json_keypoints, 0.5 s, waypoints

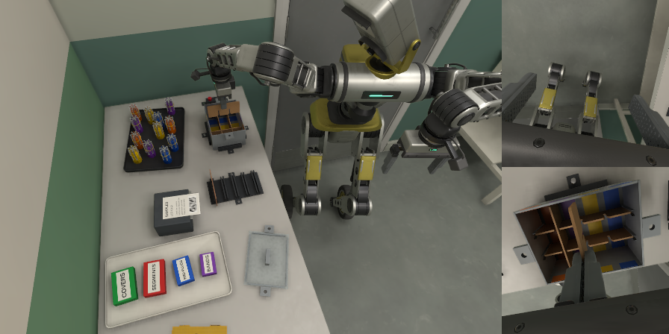R 13 -507 147, -1 1 -100, -97 -24 0, 1. L 403 -7 300, 0 0 -100, 0 -100 0, 110. Base. Camera 852 -421 934, -58 1 -81, 0 100 1
{"right": {"points": [14.0, -507.3, 267.2, 23.7, -504.2, 147.1, 3.0, -509.2, 147.2]}, "left": {"points": [403.5, -6.9, 419.6, 403.4, -71.9, 299.7, 403.5, 58.1, 299.6]}, "base": [0.0, 0.0, 0.000]}

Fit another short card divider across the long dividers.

{"right": {"points": [14.5, -506.4, 236.3, 23.9, -504.4, 116.2, 4.2, -509.3, 116.3]}}
